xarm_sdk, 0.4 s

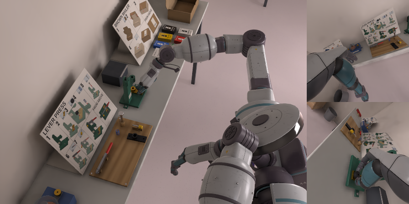R 651 -570 30, 43 -13 -90, 48 87 10, 9, tips 14 38 153, 25 78 153, 9 56 79. L 392 87 346, 0 0 -100, -100 0 0, 119, tips 21 14 152, 30 -130 154, 6 -130 154. Base. Camera 497 734 1460, 4 -65 -76, -100 -6 -1
right.set_servo_cartesian([651.1, -570.2, 30.2, 173.5, 25.7, 148.4])
right.set_gripper_position(61)
right.move_thumb(14.2, 38.1, 152.7)
right.move_index(24.9, 78.2, 153.3)
right.move_middle(9.0, 55.8, 78.7)
left.set_servo_cartesian([392.1, 87.4, 345.6, 179.9, 0.0, -90.0])
left.set_gripper_position(850)
left.move_thumb(21.5, 13.6, 151.9)
left.move_index(29.9, -129.6, 153.6)
left.move_middle(5.8, -130.2, 154.5)
base.move(0.0, 0.0, 0.0)

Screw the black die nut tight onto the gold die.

right.set_servo_cartesian([649.5, -570.0, 30.8, 173.7, 25.7, 147.9])
right.set_gripper_position(74)
right.move_thumb(14.2, 37.0, 152.7)
right.move_index(23.9, 78.9, 153.4)
right.move_middle(9.0, 55.9, 78.7)
left.set_servo_cartesian([391.3, 87.6, 346.0, 180.0, 0.0, -90.0])
